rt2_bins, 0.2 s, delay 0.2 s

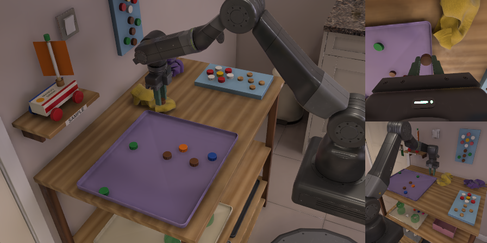R 706 -33 945, -1 1 -100, 0 -100 -1, 29. Base. Camera 60 966 1750, 39 -69 -61, -89 -45 -6

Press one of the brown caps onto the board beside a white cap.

0 111 94 128 128 128 128 255 128 128 128
